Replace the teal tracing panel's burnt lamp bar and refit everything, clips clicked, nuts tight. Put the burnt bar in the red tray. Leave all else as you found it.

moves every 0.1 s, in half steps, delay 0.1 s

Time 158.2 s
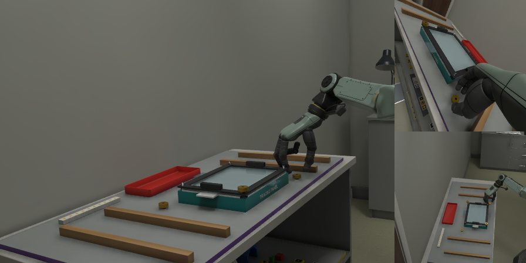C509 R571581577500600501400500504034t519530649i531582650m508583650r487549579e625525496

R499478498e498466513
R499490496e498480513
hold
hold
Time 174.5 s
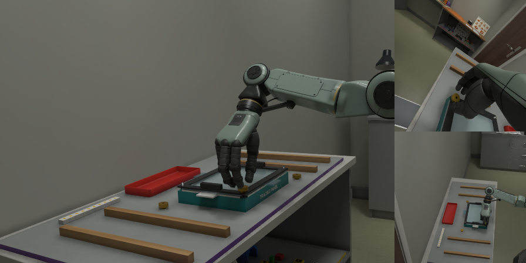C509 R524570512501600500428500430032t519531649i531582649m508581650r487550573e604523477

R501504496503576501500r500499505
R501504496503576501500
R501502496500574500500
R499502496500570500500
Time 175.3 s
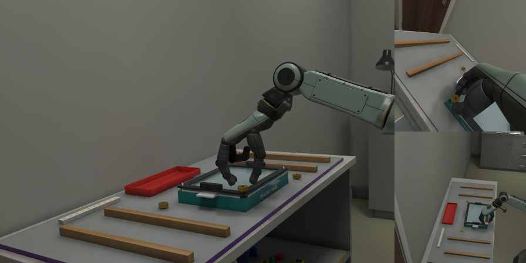C509 R524570511500600499406500533031t519531649i530581650m508581650r487549579e623533457

R499504496502560499500
R499504496501562497500
R499504498501564497500
R497504499501564497500
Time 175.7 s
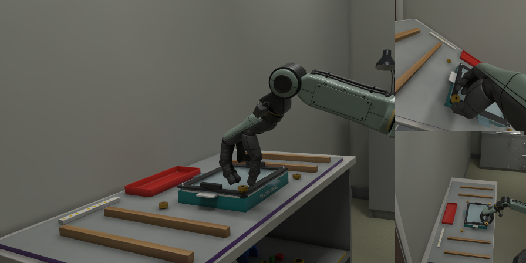C509 R524570511499600499431500572031t519531649i530581650m508581650r487549579e623533454

R497504497501566497500
R497502497501570497500
R499504498501574497500
R499506498499576498500
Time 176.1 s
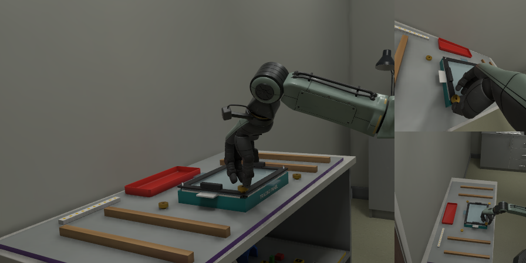C509 R524570511499600500475500597031t519531649i530581650m508581650r487549579e615532454

R497512497499576496500
R497516499499576496500
R499516498499576496500
R499514498499568496500
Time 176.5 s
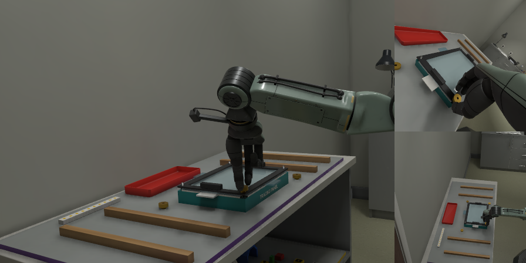C509 R523572511499600500533501595031t519531649i530581650m508581650r487549579e600526456

R499508498501538497500
hold
R501500497499500498500
hold
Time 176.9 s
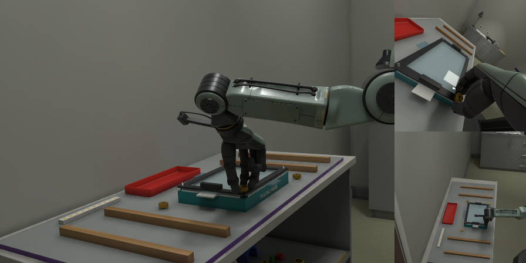C509 R523574511500600501560500580031t519531649i530581650m508581650r487549579e591522459

Rt500502500i500496500m500497500
R499504498500498500500t500505500i500494500m500495500
R499504498500496500500i500494500m500495500
R499502498500496500500t500504500i500494500m500495500
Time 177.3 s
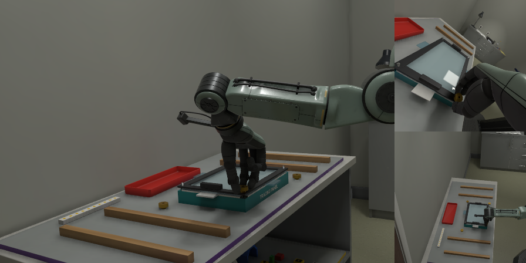C509 R523574511500600500560500580026t519533649i530578650m508579650r487549579e591522459

R499500498500494500500t500504500m500495500
R499502498500488500500t500504500m500499500
R499502498500476500500t500504499i500497499m500498499
R501502497500452500500t501510497i499494498m500495497r500500497
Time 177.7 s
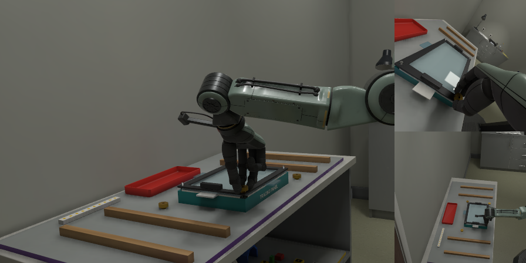C509 R523574512500600500555500583018t520536649i530573651m508575651r487549579e592522458

R501502497500430500500t501516495i499491497m500491496r500500496
R501502497501422502500t501516495
R503502497501422502500t500517495i499491497m499491497r500500497
R503500497501424502500r500500497
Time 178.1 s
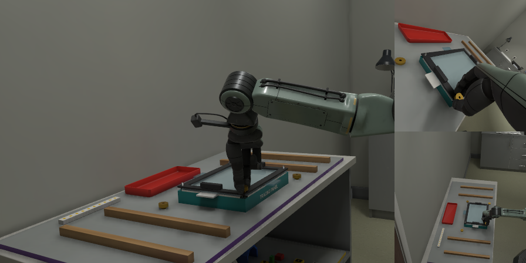C509 R523574511501600499512501599015t521538648i531571650m508574649r487549576e605529455

R501502497501426502500r500500497
R504502499501430502500m500492497r500501497
R504500499501432502500i498493498r500501497
R504502501501436502500
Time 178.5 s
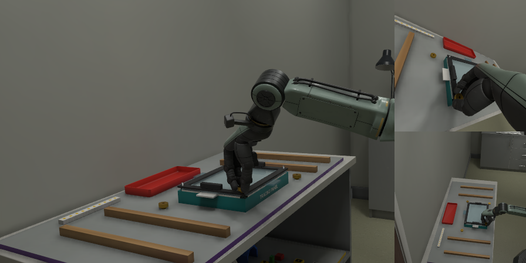C509 R523574511501600500457501590014t521538648i531570650m507573650r487549572e619533453

R503502501501438502500t498517495r500501497
R503502501500440500500
R503502501500440500500
R503502503498440501500t497516495r500501499
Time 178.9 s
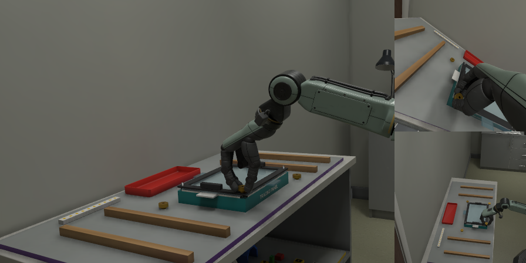C509 R524574511501600500420500560015t522538649i531570650m508573650r487550569e624533454

R503502503498440501500t497514495i499493497m500493497
R501502504500438500500t497514496i499493498
R501502504500436500500t497513496
R501502504498434501500t497516495i498493498m500492497
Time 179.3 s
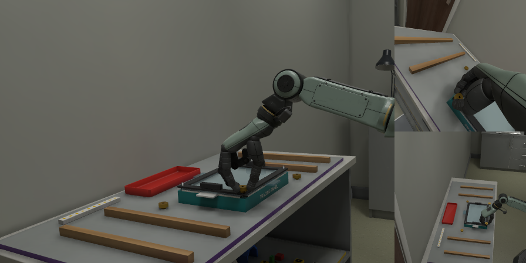C509 R524574511501600500402501517015t521538648i531570650m508573650r487551568e622533458

R499502504498430501500
R499502504500426500500
R499502504500424500500t497515495m500493497
R497502505498422501500
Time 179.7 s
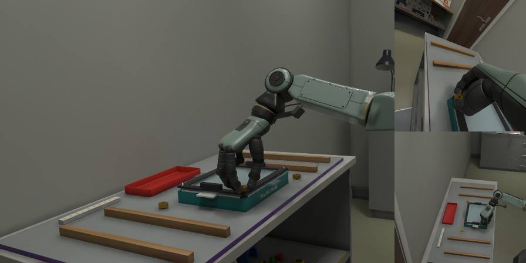C509 R524574511500600500406500465015t521538648i531570650m508574650r487551568e614529468

R497502505497422499500
R497502505499422498500
R497502505500422500500t496516495m499492497
R495500504500422500500
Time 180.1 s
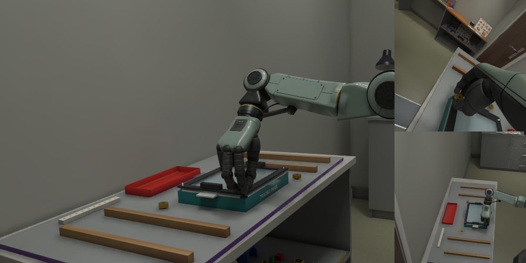C509 R525574511500600500442500419015t521539648i531571650m508574650r487551568e601521480

R495500504499424498500
R494500502499448498500
R494500500500478500500
Ri498491497m500490496
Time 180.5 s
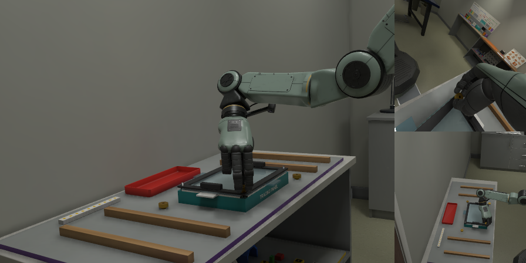C509 R525574512500600499490499401015t520539648i531571650m507575650r487551568e589511487

hold
R499502498500500500500
hold
hold
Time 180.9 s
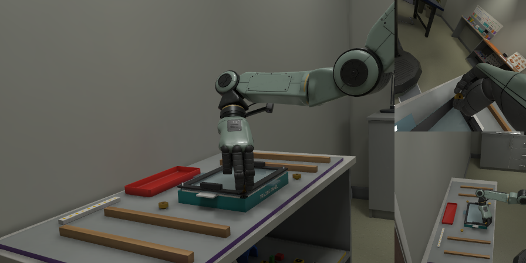C509 R525574512500600499492499400014t520539648i531570650m508575650r487551568e588511487

hold
R499502498
hold
hold
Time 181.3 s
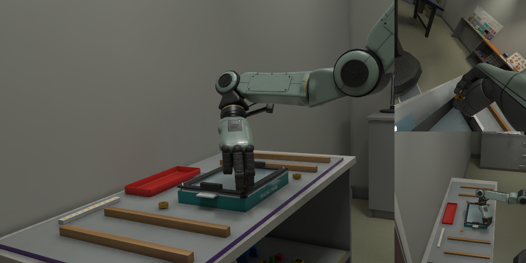C509 R525574511499600499492499400014t519539648i531570650m508575650r487551568e588511487

hold
hold
R496502499t499509498i499496499m500494498
R492500500502504499500t500501500i500499500m500499500
R492500500502506499500t500499500i500501500m500501500
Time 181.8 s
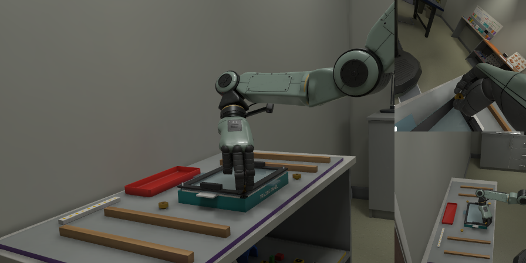C509 R525574511500600499492499400015t519538648i531570650m508575650r487551568e588511487

R494502500502508499500
R496500499500520500500t499499499i499500499m500501499
R497496499500534500500i499499499
R499492498500552500500t499496500i499502499m500504500
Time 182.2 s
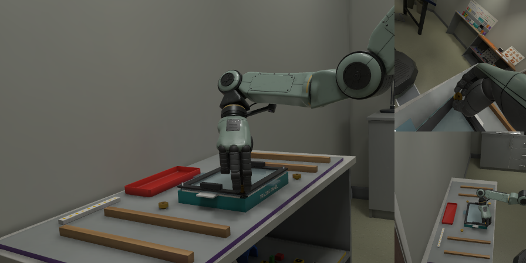C509 R524574512500600499480500402020t519536648i531574650m508577650r487551568e590512487

R501488497500568500500t500494500i499508499m500506500r500498505
R503488497500576500500t500495501i500509499m500504500r500497508
R501488497500578500500i500506500r500497508
R501494496503578501500i500501500r500499506
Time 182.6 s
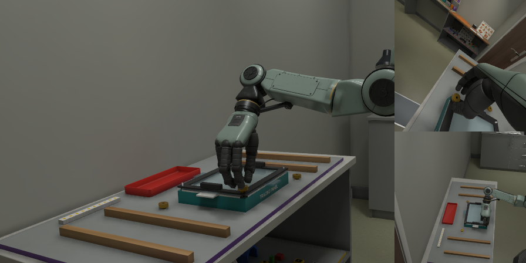C509 R524571512501600499434500425032t519531648i530582649m508582650r487549574e601521480

R501500496502576499500t501500500i500499501r500500504
R501504496500576500500
R501504496501576502500
R501504496503574501500r500500501
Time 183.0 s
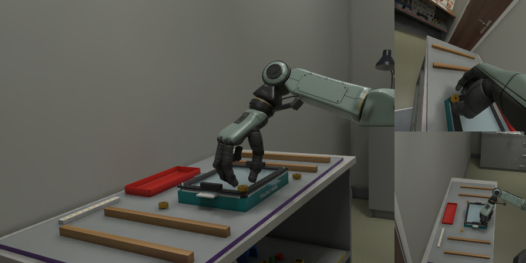C509 R524570512501600499403500475032t519531649i530582650m508582650r487548579e613529469

R499502496502570499500
R499502496502566499500
R499504496502562499500
R499504496502560499500
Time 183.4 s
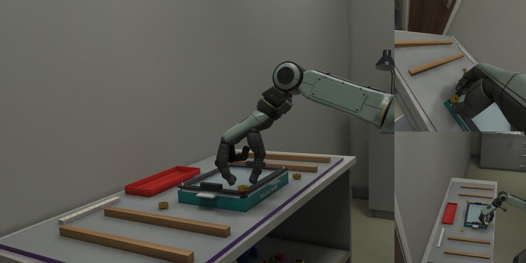C509 R524570511500600499404500527032t519531649i530582650m508582650r487548580e621533459

R499504496502560499500
R499504496502562499500
R499504496501562497500
R499504498501562497500
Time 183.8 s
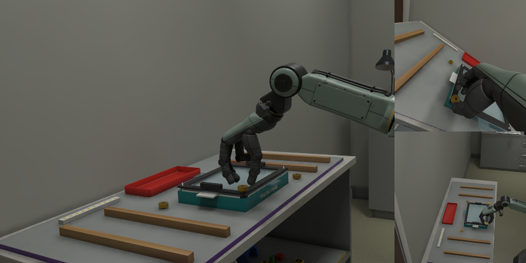C509 R524570511500600499427500568032t520531649i530582650m508582650r487548580e623533454

R499504498501564497500
R499504496501568497500
R497502497501570497500
R497504499499572498500
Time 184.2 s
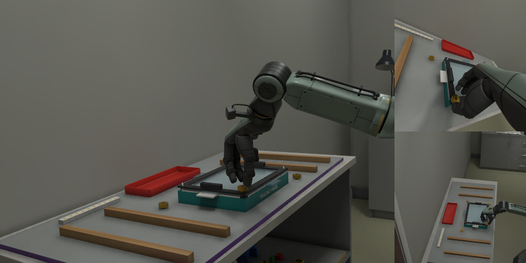C509 R524570511499600500469500595032t520531649i530582650m508582650r487548580e618532454

R499506498499576498500
R499512498501576497500
R499516498501576496500
R499518496499576496500
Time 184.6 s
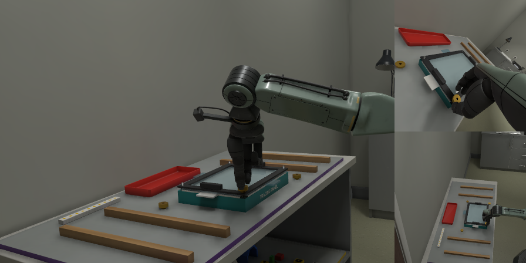C509 R524572512499600500525500597032t520531649i530582650m508582650r487548580e604528455

R499514498499568498500
R500508500499538498500
hold
hold
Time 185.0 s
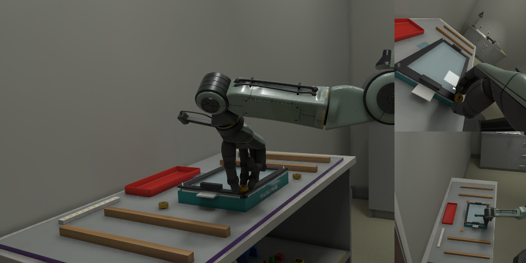C509 R523574512500600500560500580032t520531649i530582650m508582650r487548580e591522459

R499500496499500498500
R499502496
hold
hold
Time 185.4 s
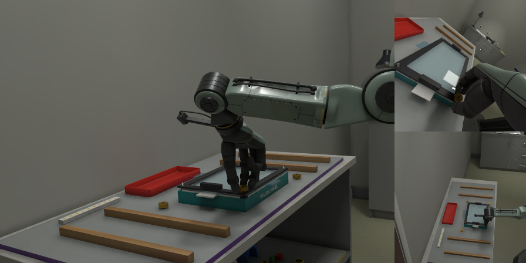C509 R523574511500600500560500580032t520531649i530582650m508582650r487548580e590521459

R501502497500498500500t500501500i500498500
R499502498500496500500t500504500i500495500m500496500
R499502498500496500500t500505500i500494500m500495500
R499502498500494500500t500505500i500494500m500495500
